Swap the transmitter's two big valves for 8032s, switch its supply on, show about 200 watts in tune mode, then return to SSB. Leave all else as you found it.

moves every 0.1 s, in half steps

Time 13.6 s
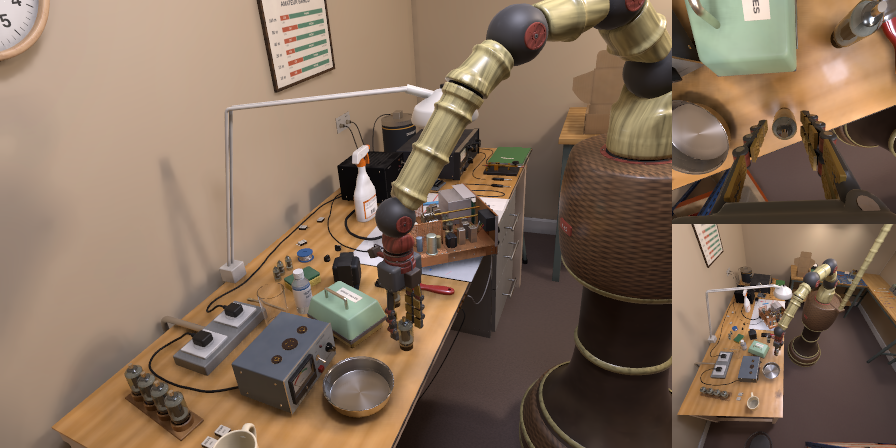C527 R515680456500600500577500564054e583533480

hold
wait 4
R503496504
Re533546513
Re533546513
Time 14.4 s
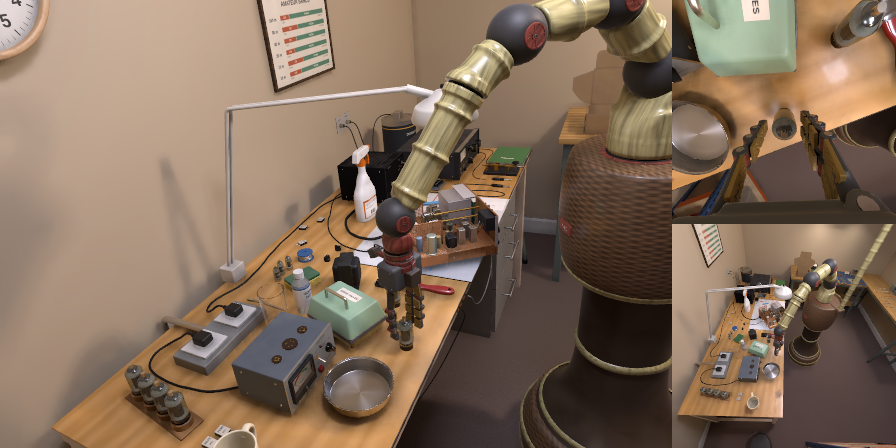C527 R515680456500600500577500564054e583532480

R503494504
hold
hold
R504468501
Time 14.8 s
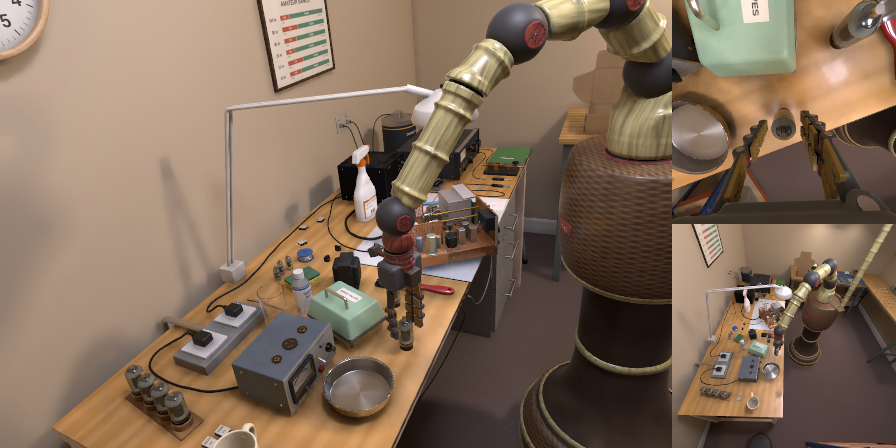C527 R515679456500600500577500564054e583532481

R503436504502496502500
R501404516509480507500
R506396536520458511500
R506390560533434515500
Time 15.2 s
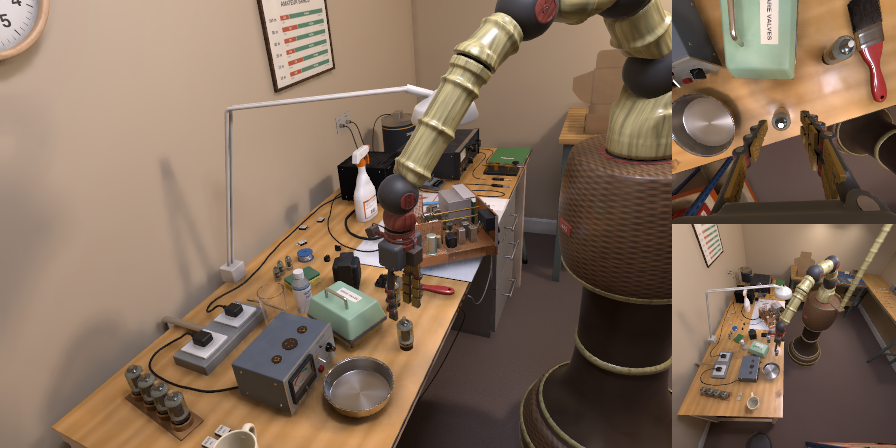C527 R515664459495600505568499573054e589520482

R503390579543416517500
R501388591547410514500
R502386595546412510500
R504388595545418505500
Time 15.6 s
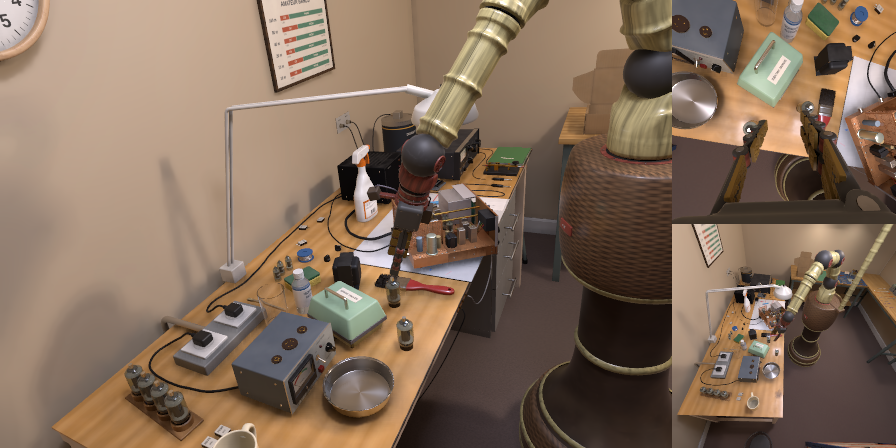C527 R515643476475594525518479596054e602502485

R505394588543426501500
R505410576536438500500
R504428560530452499500
R505454540520468499500
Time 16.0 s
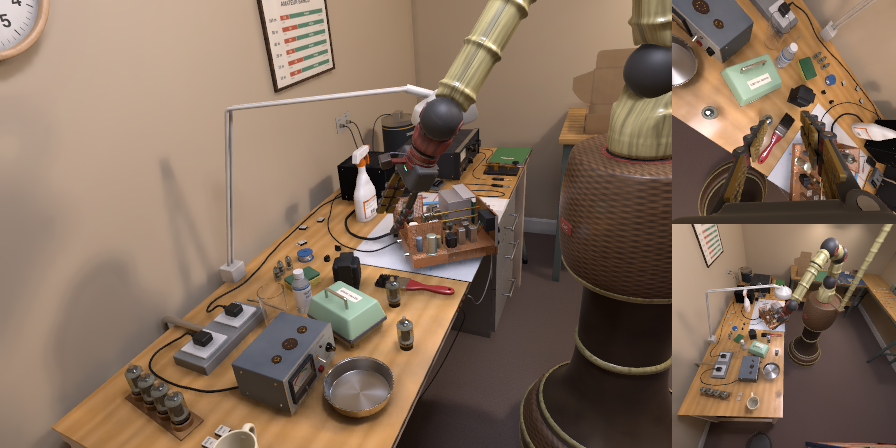C527 R515625491461586533476456587054e613490492

R502472522512482500500
R502488510
hold
hold
